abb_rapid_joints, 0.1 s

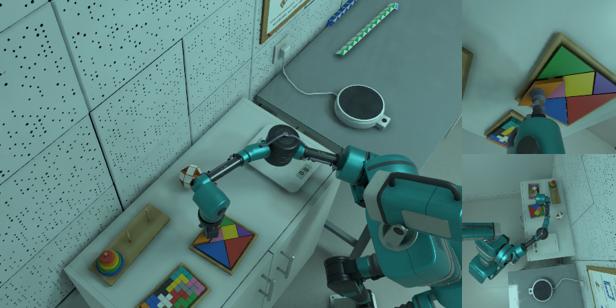R joints 138 25 -89 60 -89 95 -62, 598 -108 25, 10 -1 -100, -99 -12 -10, 0. Torso joints 209. Camera 617 500 1326, -7 -55 -83, -99 11 1
MoveAbsJ [138.1,24.7,-88.6,59.9,-88.6,94.9,-61.8], vmax, fine, tool0;
g_MoveTo 0.0;
Set_torso [208.8];

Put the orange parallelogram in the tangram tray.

MoveAbsJ [138.0,24.8,-88.7,60.1,-88.7,94.8,-61.7], vmax, fine, tool0;
